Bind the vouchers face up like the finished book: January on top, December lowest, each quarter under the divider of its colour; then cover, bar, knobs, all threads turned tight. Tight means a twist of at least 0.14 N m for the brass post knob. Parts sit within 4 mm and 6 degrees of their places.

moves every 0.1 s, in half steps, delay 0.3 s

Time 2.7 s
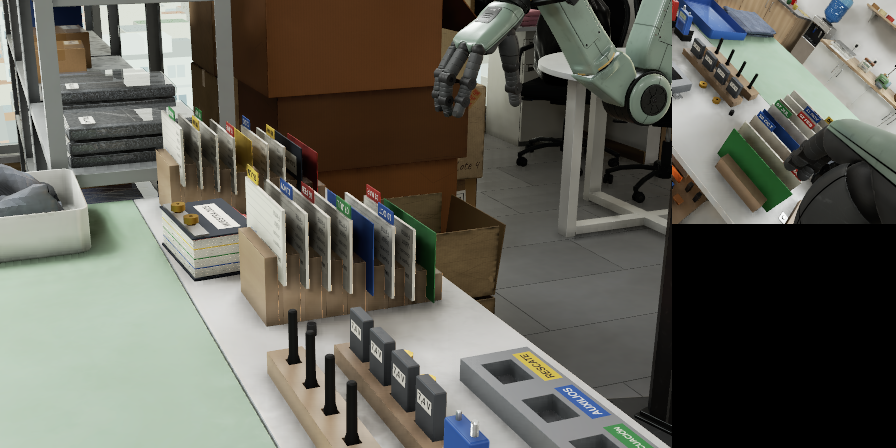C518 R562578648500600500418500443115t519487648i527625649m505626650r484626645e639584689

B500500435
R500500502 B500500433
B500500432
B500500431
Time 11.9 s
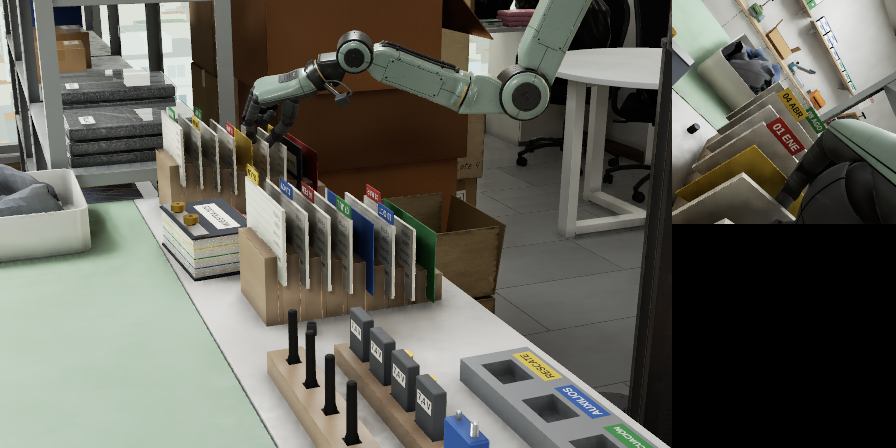C518 R462612727467590529406470484003t520540649i521572650m508552590r487548580e593589722

Rt500505500i501496500
Rt500505500
Rt500505500i501495500
Rt500505500i500495500
Rt500505500i500497500
Rt501512495i502488495m500500498r500500498
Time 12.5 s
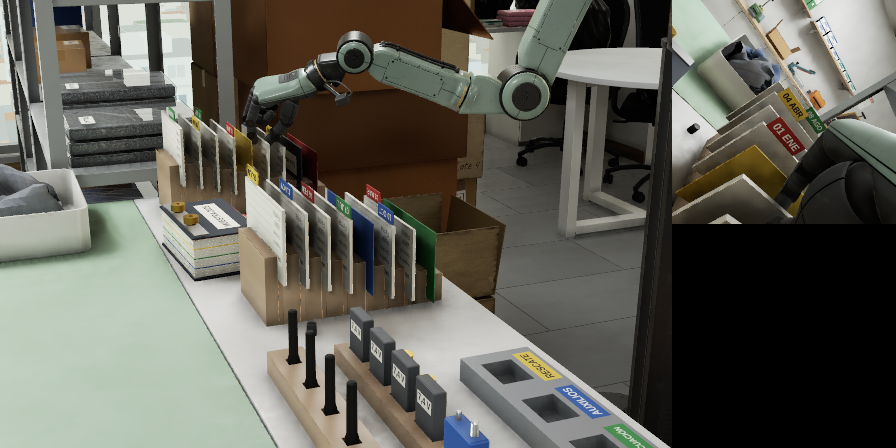C518 R462612727467590529406470484000t520544649i522569650m508552590r487548580e593589722

Rt503526488i505474487m500499496r500500496
R500498500t506537480i508463479
R500484500i507465480m500500496r500500496
R500466500m500500496r500500497
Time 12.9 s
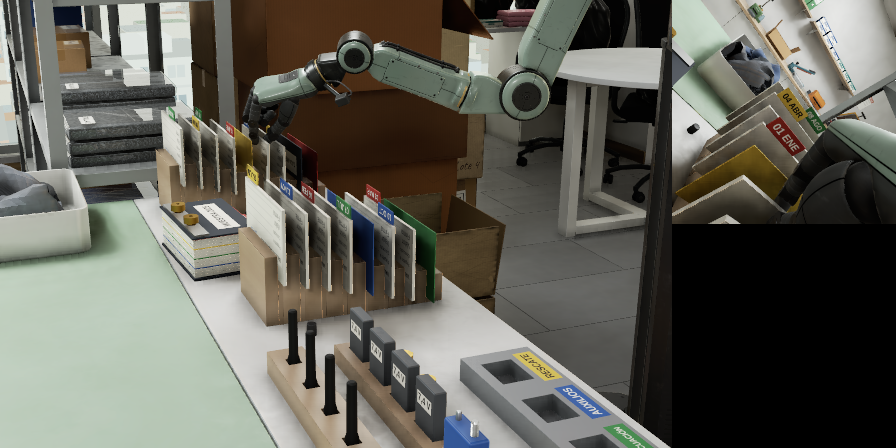C518 R462612727467590529406470484000t519547649i522567651m508552589r487548580e593589722

R500460500t506535482m500500496r500500497
R500464500i507465480m500500496r500500497
R500476500
Rt507535482m500500496r500501497
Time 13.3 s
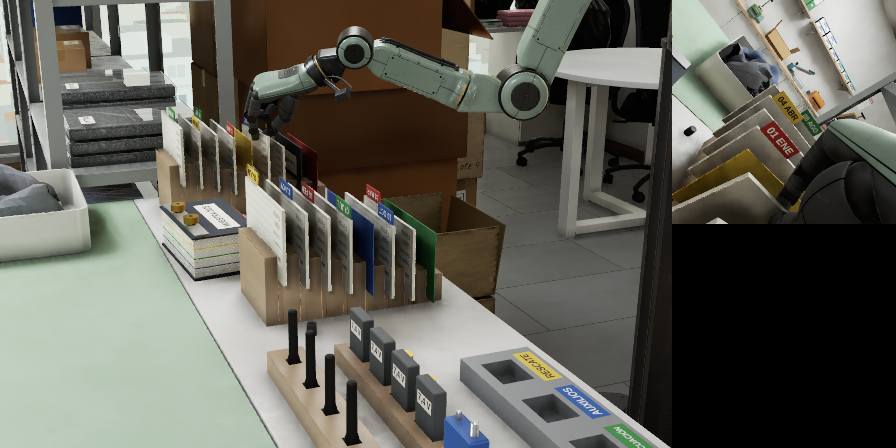C518 R462607727466590529406470484000t518549647i522565649m508552584r487548574e591588722

hold
Rm500500497r500501497
R500496500m500501498r500501498
R500476500
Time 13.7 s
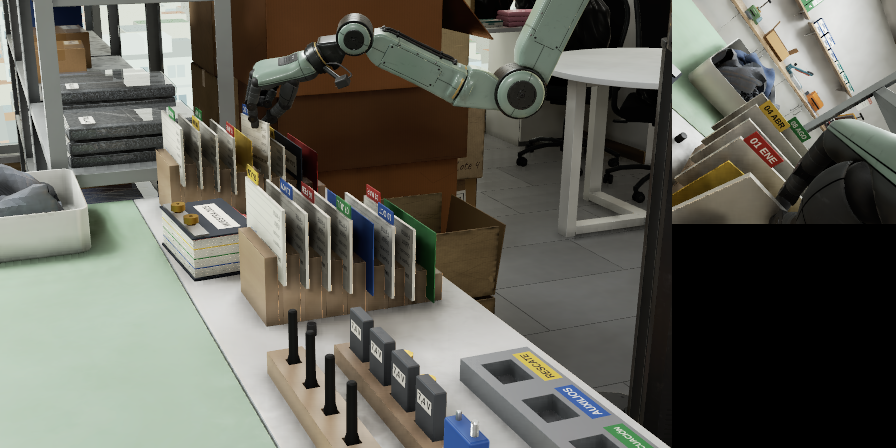C518 R462603727467590528406470484000t518549647i523565649m508552580r487549571e590588722

R500450498m500502498r500502499
R504426490
R507412481
R514412464
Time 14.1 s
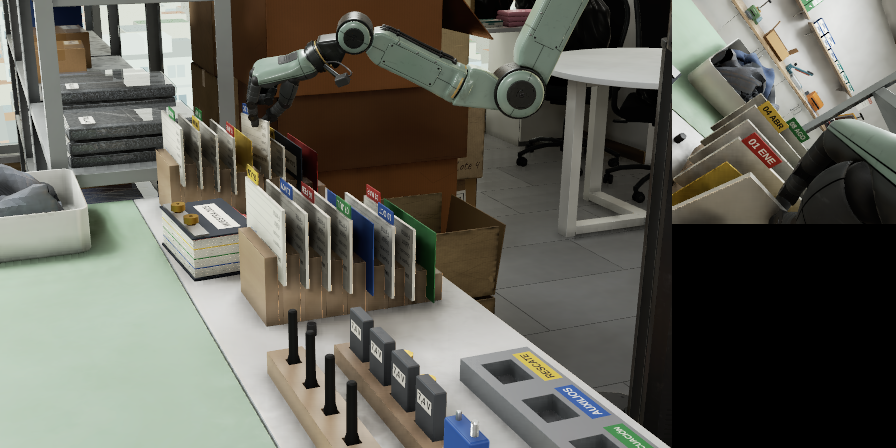C518 R462601727467590528406470484000t518549647i523565649m508553577r487550569e590587722

R519418446500500500500
R527432434499496506500
R532446428500492512500
R537472439501486520500
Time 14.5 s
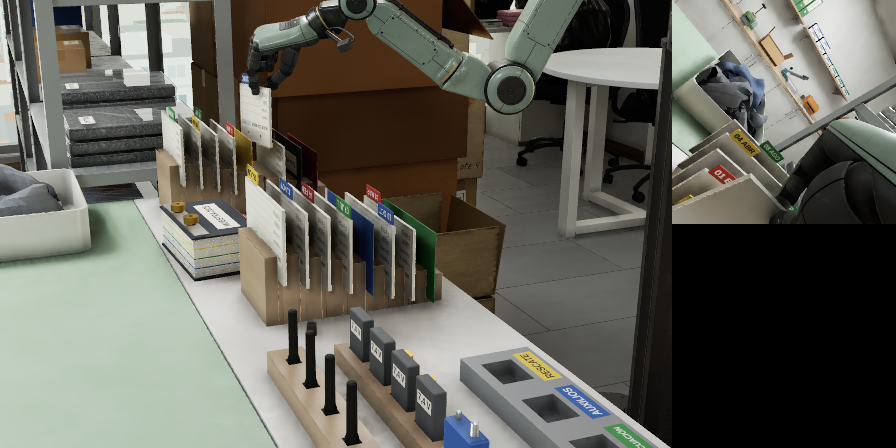C518 R464583723466590528406470484000t518549647i523565649m508554575r487552568e584585721

R536490453500482526500t509535482
R537504464497480530500
R536510470495480532500
R535518473495482532500
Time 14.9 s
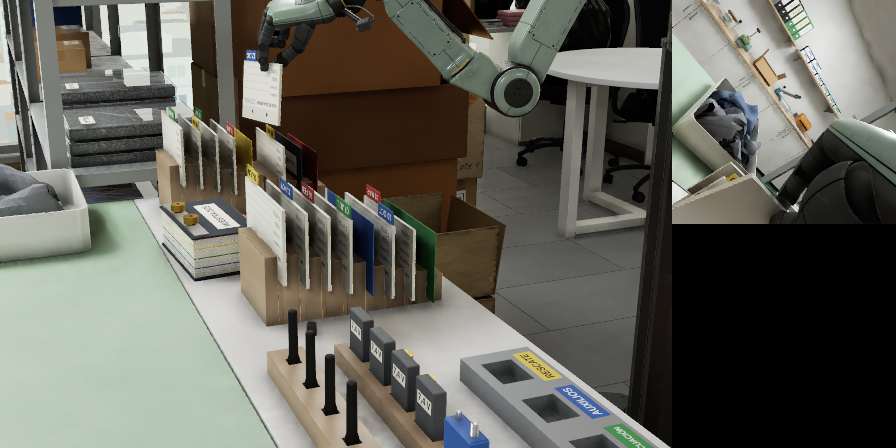C518 R470571708456586526411461478000t518549647i523565649m508554575r487552568e588586716

R535522473497482532500
R537526474495482532500
R537528474492484533500
R537532476490488533500
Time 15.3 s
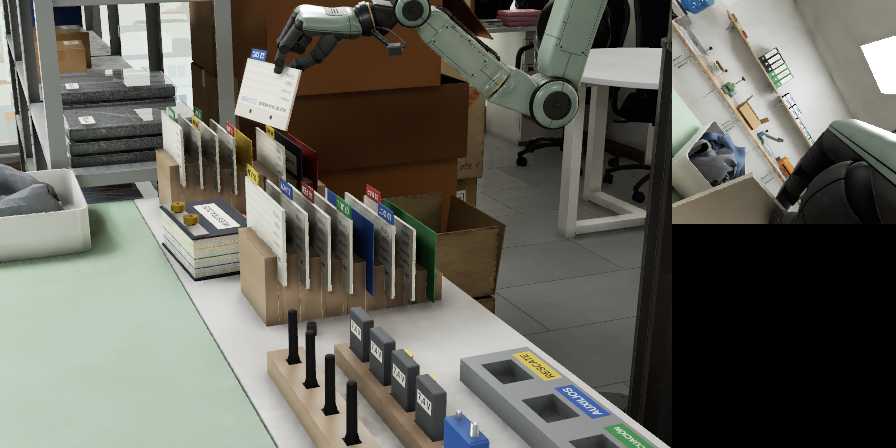C518 R477573701435574516426441468000t518549647i523565649m508554575r487552568e608593719

R537536476489490531500
R532534477489492527500
R527528482490496521500
R525526482491496519500
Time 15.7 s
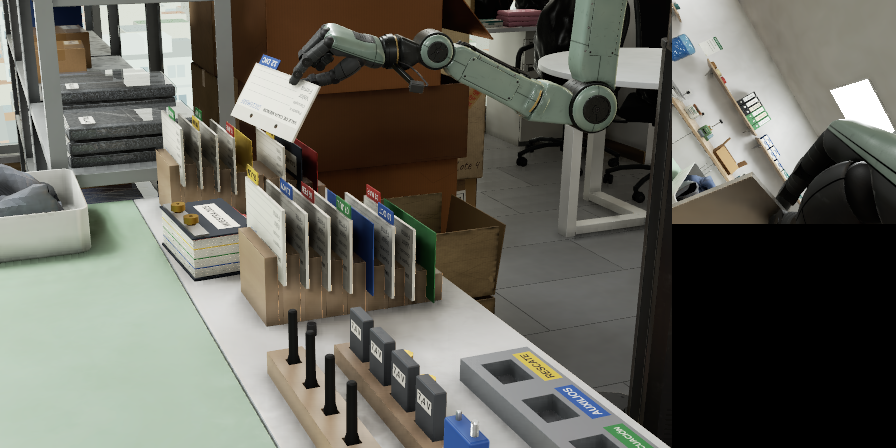C518 R485578694417556504446424464000t518549647i523565649m508554575r487552568e627595723

R526528476491496519500
R531534475486500520500
R535542473482502521500
R539550472480504523500
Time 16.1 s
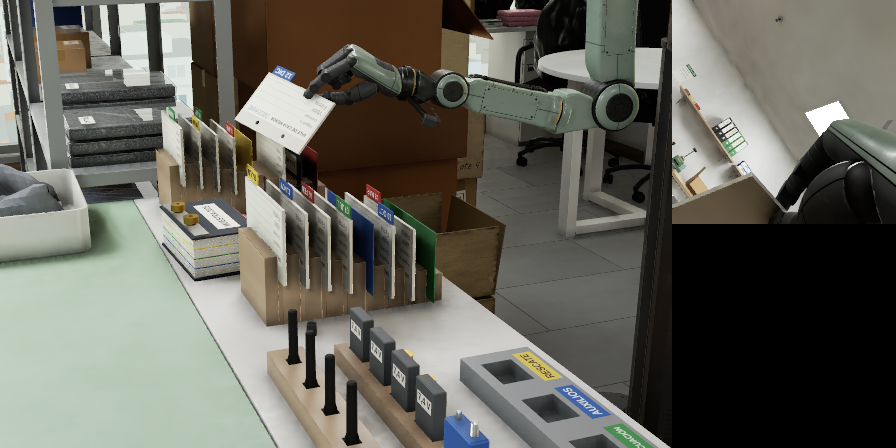C518 R491584690409541496462413468000t518549647i523565649m508554575r487552568e637595725

R542552471480506523500t510535482
R542552471479508519500
R542554469477510516500
R542554469477512514500
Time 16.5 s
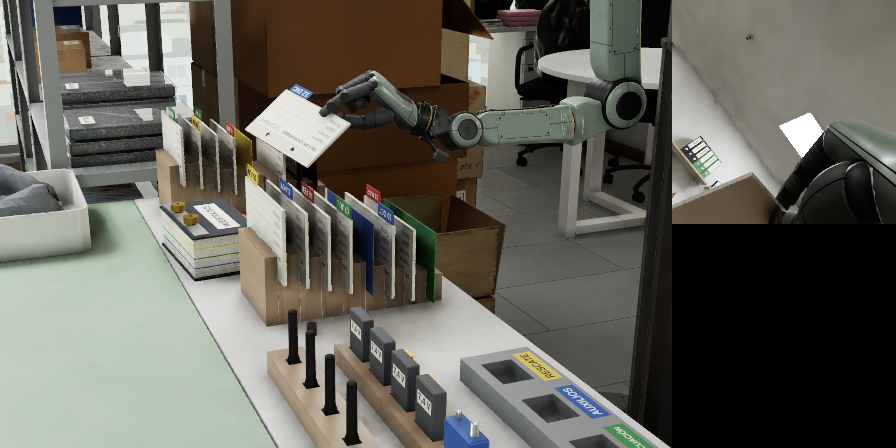C518 R499593684404526493476405480000t518549647i523565649m508554575r487552568e641594728

R539548472480514511500
R535542475482512509500
R526532478487510506500
R519524481489508504500
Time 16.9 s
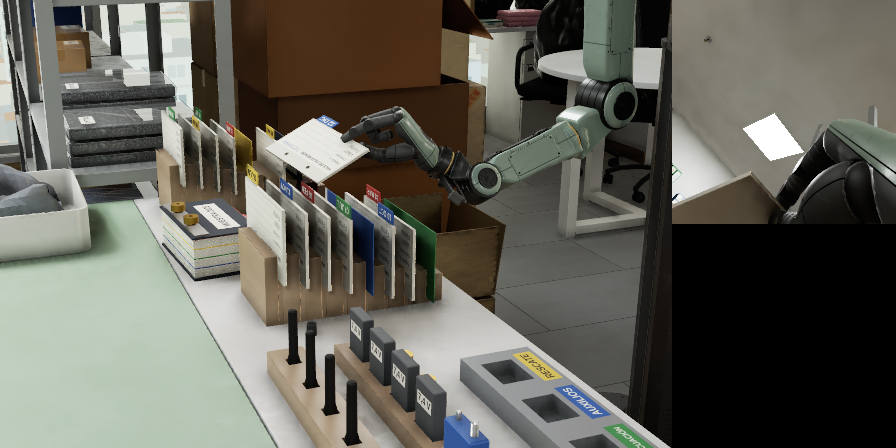C518 R509604678401512498488401499000t519549648i523565649m508554575r487552568e635595728

hold
R501502494
hold
hold
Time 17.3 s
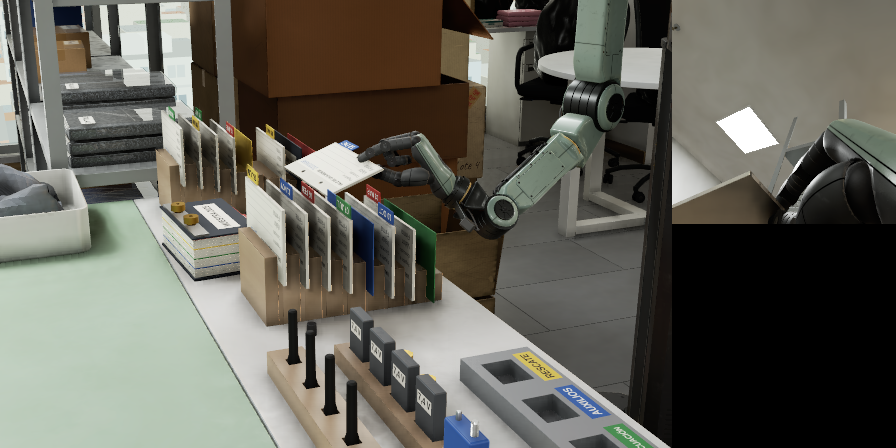C518 R515612675400508505493401511000t519549648i523565649m508554575r487552568e628595723

hold
R500498500
R498502498497504504500
R497512495495512507500
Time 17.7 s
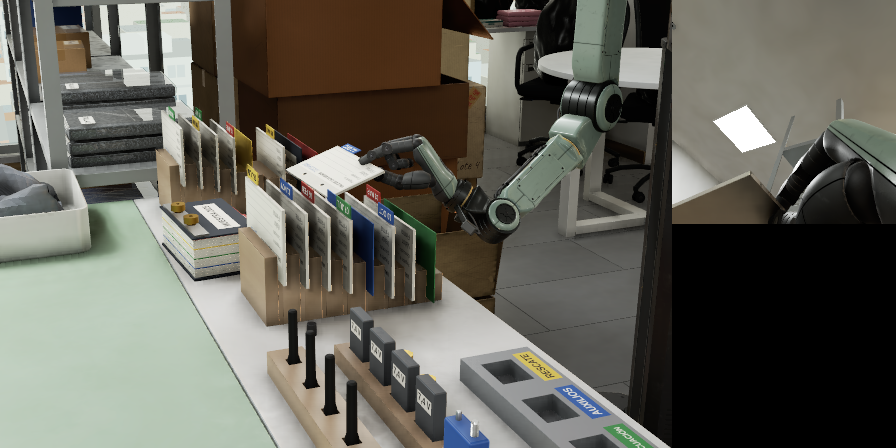C518 R515613674400508505493401511000t519549648i523565649m508554575r487552568e628595723

R495514493495514507500
hold
hold
hold
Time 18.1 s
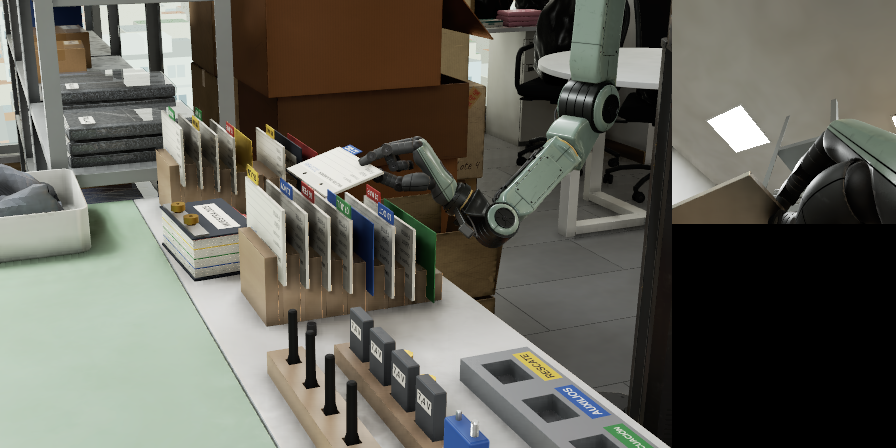C518 R515614674401505509496401514000t519549648i523565649m508554575r487552568e625595719

hold
Rt511535482i507465481
R502504500
R504510503
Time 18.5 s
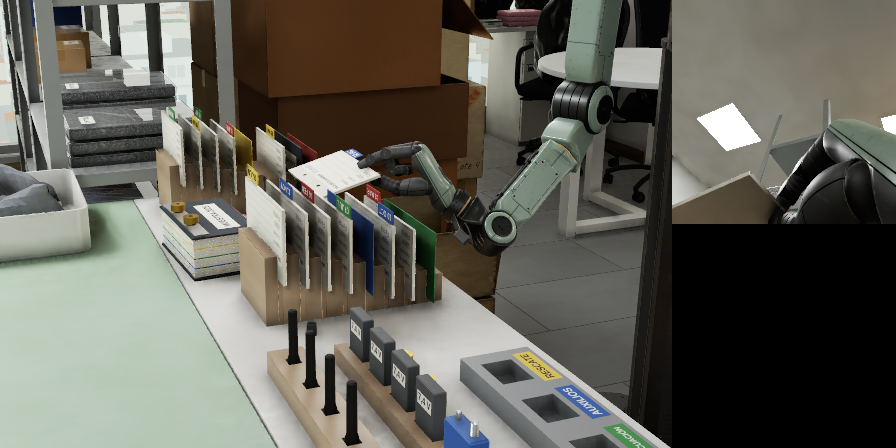C518 R515614673401504512498401515000t519549648i523565649m508554575r487552568e622595717

R504514503
R502514502
R500514500
R498512500
